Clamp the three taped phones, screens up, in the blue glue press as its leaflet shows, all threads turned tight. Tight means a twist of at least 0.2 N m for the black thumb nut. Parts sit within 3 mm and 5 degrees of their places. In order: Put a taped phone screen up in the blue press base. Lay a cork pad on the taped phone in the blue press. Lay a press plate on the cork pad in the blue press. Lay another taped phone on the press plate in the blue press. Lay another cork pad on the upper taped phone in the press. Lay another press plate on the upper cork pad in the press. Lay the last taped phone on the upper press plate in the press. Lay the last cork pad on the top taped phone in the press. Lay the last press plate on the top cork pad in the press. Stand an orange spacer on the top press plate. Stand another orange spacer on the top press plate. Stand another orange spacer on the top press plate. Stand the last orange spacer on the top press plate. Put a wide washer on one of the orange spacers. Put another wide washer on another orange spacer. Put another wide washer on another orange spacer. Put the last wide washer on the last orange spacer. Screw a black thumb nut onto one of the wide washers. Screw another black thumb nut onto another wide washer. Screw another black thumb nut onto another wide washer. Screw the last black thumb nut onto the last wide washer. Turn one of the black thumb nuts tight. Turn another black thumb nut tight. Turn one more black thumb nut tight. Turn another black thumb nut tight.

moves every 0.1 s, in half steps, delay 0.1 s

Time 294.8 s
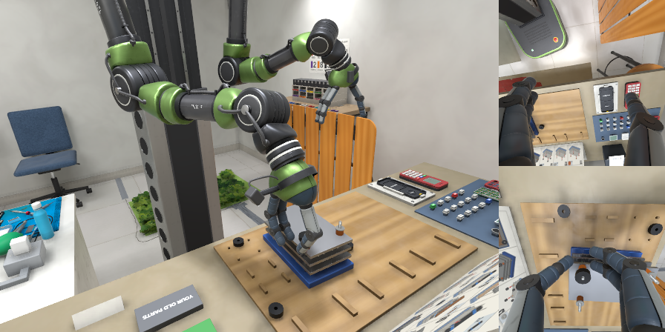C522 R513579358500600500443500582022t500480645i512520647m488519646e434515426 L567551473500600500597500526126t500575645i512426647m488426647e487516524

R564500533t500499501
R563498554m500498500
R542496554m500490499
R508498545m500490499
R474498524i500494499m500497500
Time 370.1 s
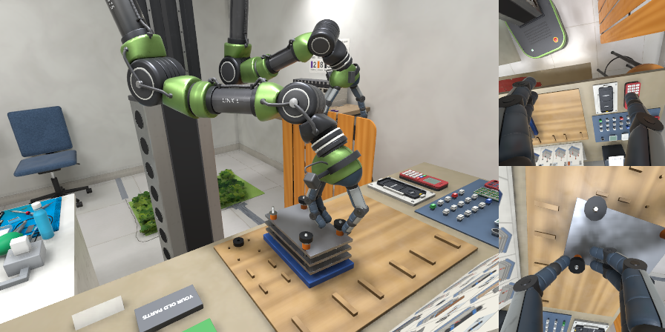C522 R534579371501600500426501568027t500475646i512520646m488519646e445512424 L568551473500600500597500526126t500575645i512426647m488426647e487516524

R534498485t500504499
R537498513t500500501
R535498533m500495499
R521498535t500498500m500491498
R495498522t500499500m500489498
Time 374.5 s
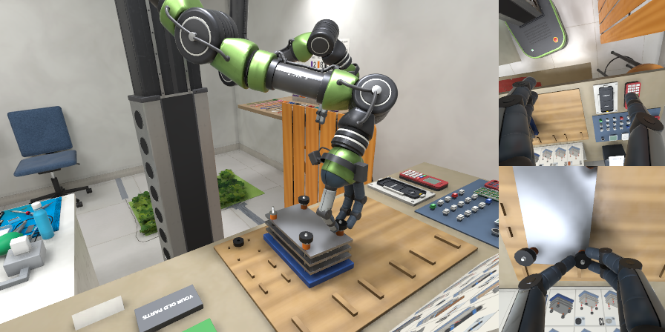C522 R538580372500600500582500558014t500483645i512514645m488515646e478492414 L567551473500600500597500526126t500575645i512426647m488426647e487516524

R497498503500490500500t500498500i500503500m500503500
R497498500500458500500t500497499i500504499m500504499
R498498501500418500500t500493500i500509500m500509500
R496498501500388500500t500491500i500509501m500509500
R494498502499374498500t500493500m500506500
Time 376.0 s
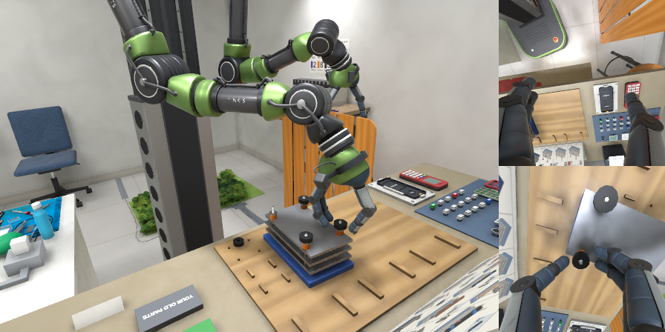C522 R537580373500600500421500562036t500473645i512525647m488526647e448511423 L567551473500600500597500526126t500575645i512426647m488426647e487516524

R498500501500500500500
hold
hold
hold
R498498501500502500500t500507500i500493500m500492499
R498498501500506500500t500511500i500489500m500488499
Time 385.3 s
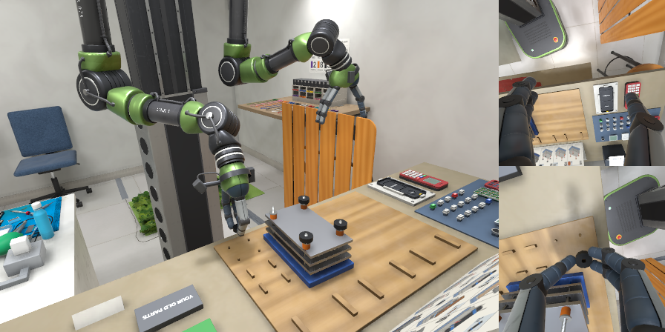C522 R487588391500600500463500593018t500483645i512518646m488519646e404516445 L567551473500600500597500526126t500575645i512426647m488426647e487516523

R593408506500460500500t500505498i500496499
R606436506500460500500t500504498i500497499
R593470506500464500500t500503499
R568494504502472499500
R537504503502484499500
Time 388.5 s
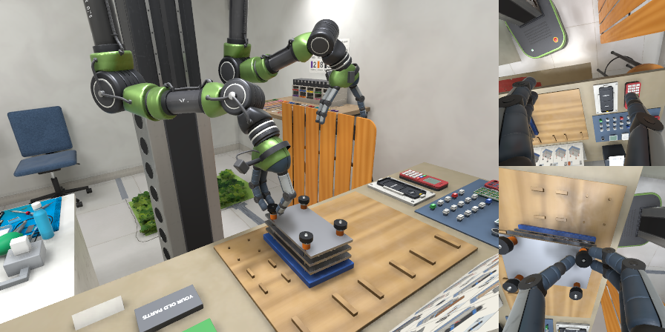C522 R507578390502600501434500575021t500481645i512519646m488520647e416518440 L567551473500600500597500526126t500575645i512426647m488426647e487516523

hold
R497500505498500501500m500499500
R494502508498500504500
R482502512t500499500i500499500
R468502511
R456500497
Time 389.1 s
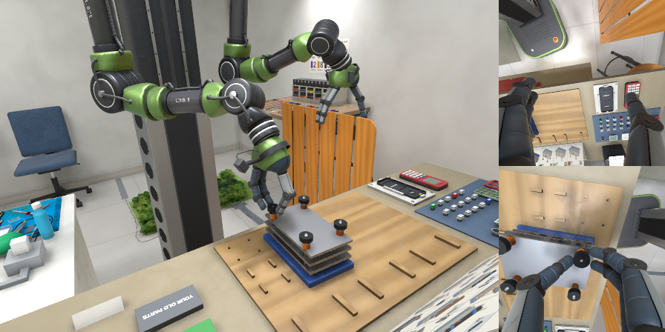C522 R506578391500600500434500575024t500478646i512519646m488520646e416518440 L567551473500600500597500526126t500575645i512426647m488426647e487516523

R454502479
R474500459t500506498
R502500452t500506498
R534498472t500501500i500501500
R551500505
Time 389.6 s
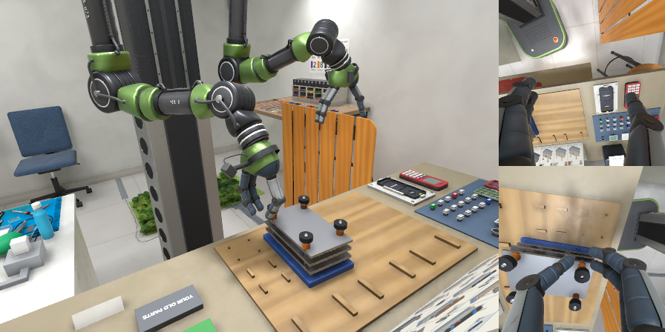C522 R501579385500600501434500575022t500480645i512519646m488519646e414517441 L567551473500600500597500526126t500575645i512426647m488426647e487516524

R559498540
R558496558499500498500
R534498557m500490498
R504498546i500497500m500491498
R468500518i500494499m500498499
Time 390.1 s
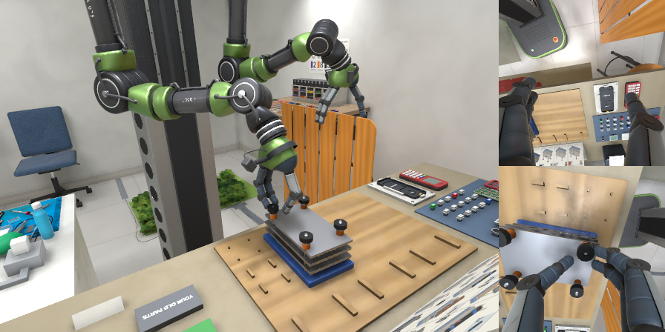C522 R510579392499600500434500575026t500479645i512524647m488520647e419518438 L567551473500600500597500526126t500575645i512426647m488426647e487516523

R445500493
R436500473i500499500m500502501
R441500460
R464502450t500507498
R496500449t500507498
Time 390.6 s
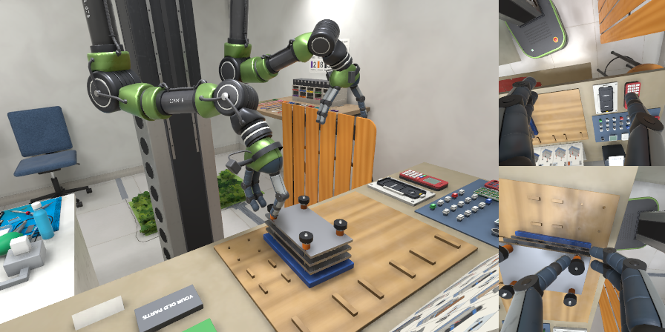C522 R501579389500600500434500575026t500476646i512520647m488520647e413517441 L568551473500600500597500526126t500575645i512426647m488426647e487516524

R531498472t500502500
R551498505
R560498541t500499501
R558498558t500499500m500497499
R534498557m500490498
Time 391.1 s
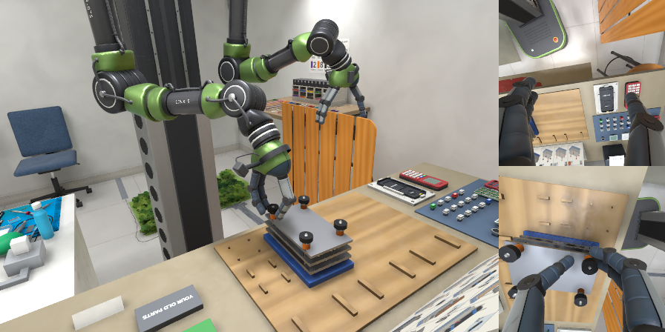C522 R507579388499600500434499575027t500480646i512520647m488528648e418518439 L567551473500600500597500526126t500575645i512426647m488426647e487516523

R504498546m500491498
R468500518i500494499m500498500
R444500495i500496499
R436500473i500499500
R441500460m500501500
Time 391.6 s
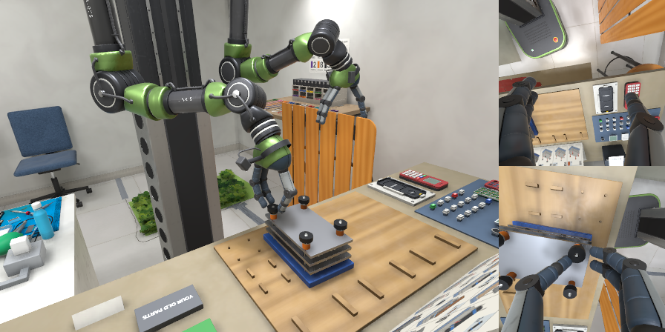C522 R506579393500600500434500575027t500475646i512519647m488519647e415518440 L568552473500600500597500526126t500575645i512426647m488426647e487516523

R465502451t500507499
R496500449t500507499
R531500472t500502500
R551500505
R559500540t500499500
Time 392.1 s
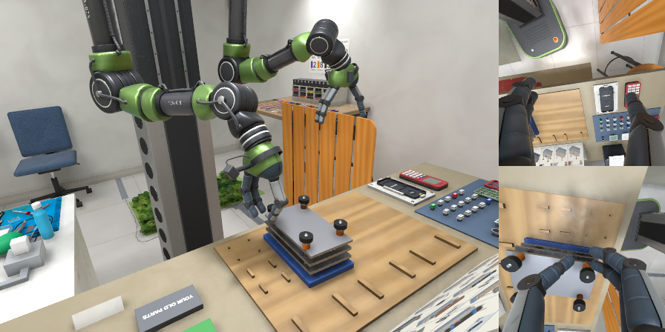C522 R503579384500600500434500575023t500480646i512520647m488520647e415518440 L567551473500600500597500526126t500575645i512426647m488426647e487516523

R558496558
R534498557m500490498
R506498545m500492498
R482500512i500494499m500497500
R471500487i500496499m500500501
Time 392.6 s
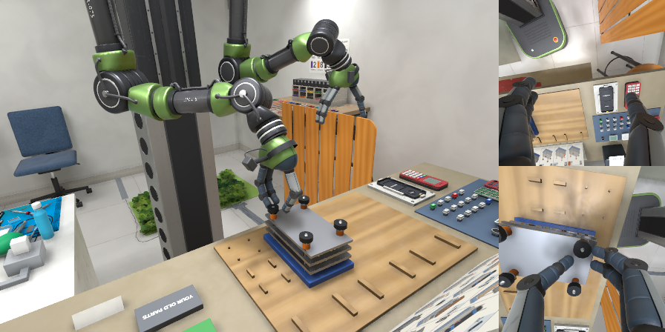C522 R510579394500600500434500575024t500479646i512521647m488519646e419518438 L567551473500600500597500526126t500575645i512426647m488426647e487516523

R475500479i500499499m500501500
R486498486
hold
hold
hold
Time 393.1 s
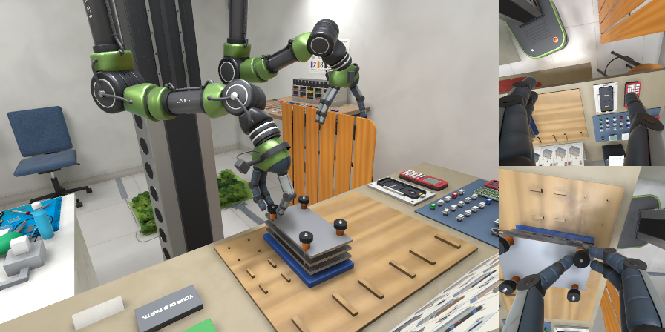C522 R506579391500600500434500575023t500479646i512519646m488519646e416518439 L567551473500600500597500526126t500575645i512426647m488426647e487516523

R496498501
R484500506
R469500507
R458500496
R455500477t500503499
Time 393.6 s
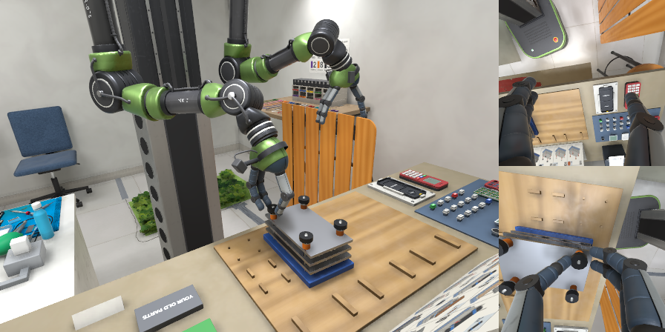C522 R505579391500600500434500575027t500475647i512520646m488520646e415518440 L568551473500600500597500526126t500575645i512426647m488426647e487516523

R474500459t500506498
R502500452t500505498
R532500473t500501499
R551500505t500500501
R559500540t500499501
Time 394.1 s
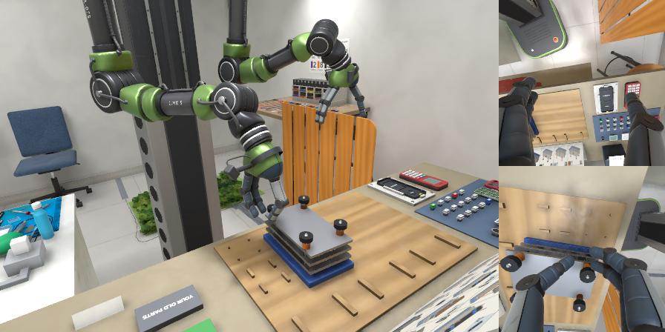C522 R503579384500600500434500575022t500480645i512520646m488520646e415518440 L567551473500600500597500526126t500575645i512426647m488426647e487516523

R558496558
R534498557m500490498
R504496546m500492499
R468500518i500494499m500498500
R444500495
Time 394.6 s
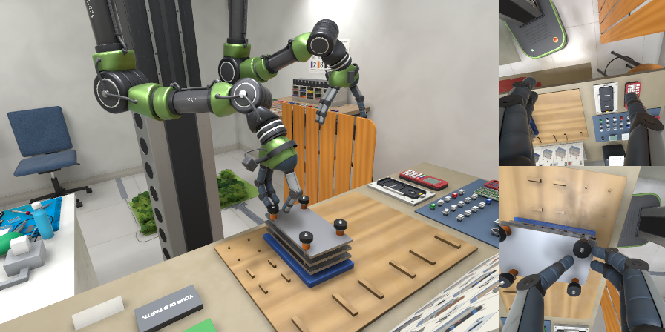C522 R510579394500600500434500575024t500479646i512521647m488519646e419518438 L567551473500600500597500526126t500575645i512426647m488426647e487516523

R436500473i500499500
R441500460
R464502450t500507498
R496500449t500507498
R531500472t500502499
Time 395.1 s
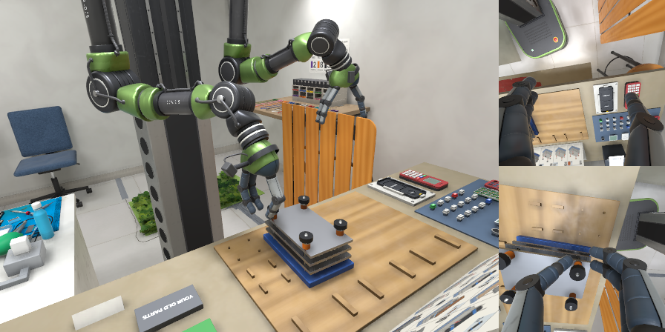C522 R500579387500600500434500575024t500479645i512519646m488519647e412517442 L567551473500600500597500526126t500575645i512426647m488426647e487516523

R551500505
R559500540
R558496558
R534498557m500491498
R504496546t500499501m500491498
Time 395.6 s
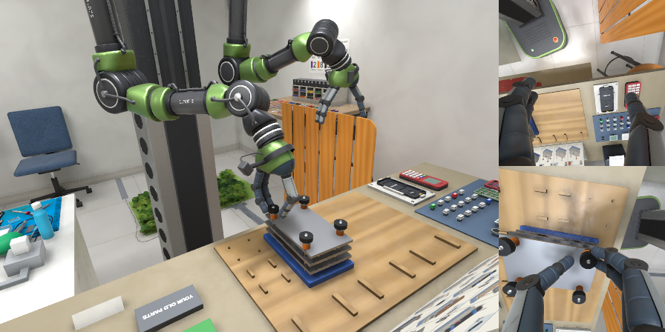C522 R509579390499600500434499575027t500480645i512524647m488523647e419518438 L567551473500600500597500526126t500575645i512426647m488426647e487516523

R471500521i500494499m500497500
R449500498m500500501
R448500481i500499500m500501500
R456500472t500502499m500501500
R478502461t500507498
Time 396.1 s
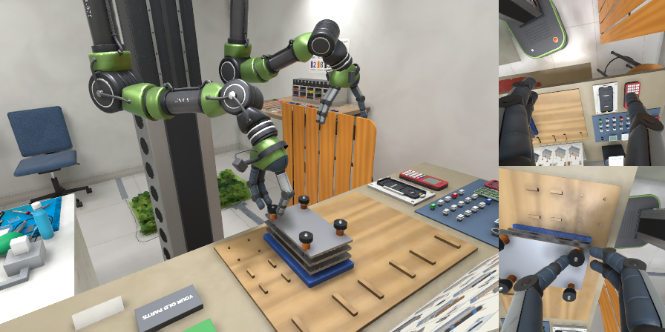C522 R505579392500600500434500575029t500473647i512519647m488519647e414518440 L568551473500600500597500526126t500575645i512426647m488426647e487516523

R504502458t500509498
R527500473
R537498495t500501500
R538498521t500499500
R536498535t500498500m500493498
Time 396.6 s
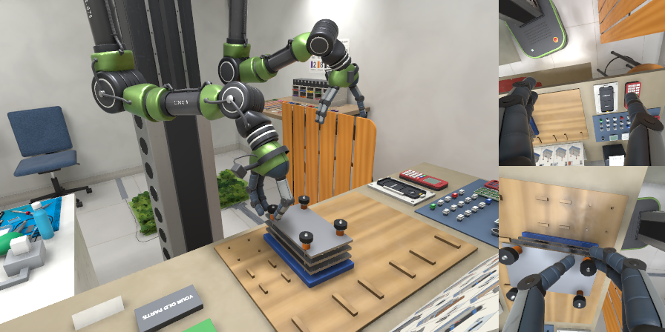C522 R506579387499600500434499575025t500481645i512519647m488527648e417518439 L567551473500600500597500526126t500575645i512426647m488426647e487516523

R516498538m500490498
R494498536m500490497
R474498524i500495499m500497500
R458500509m500501500
R458500490i500499500m500502501
